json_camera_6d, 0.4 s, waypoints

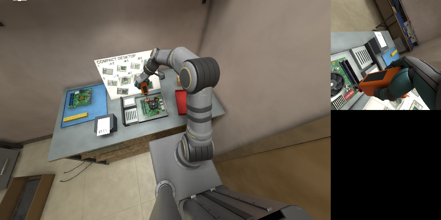R -138 -149 694, -7 32 95, -90 39 -20, 36, tips 12 14 104, 18 62 105, 3 63 105. Base. Camera 744, 0 -50 -86
{"arm": {"position": [-0.138, -0.149, 0.694], "rotation": [0.432, 0.865, -0.257, -0.899, 0.391, -0.197], "gripper": 0.036, "thumb": [0.012, 0.014, 0.104], "index": [0.018, 0.062, 0.105], "middle": [0.003, 0.063, 0.105]}, "base": [0.000, 0.000, 0.000]}

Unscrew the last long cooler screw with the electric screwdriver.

{"arm": {"position": [-0.138, -0.147, 0.698], "rotation": [0.433, 0.862, -0.263, -0.899, 0.392, -0.197], "gripper": 0.022, "thumb": [0.016, 0.042, 0.097], "index": [0.017, 0.046, 0.101], "middle": [0.003, 0.053, 0.103]}, "base": [0.000, 0.000, 0.000]}
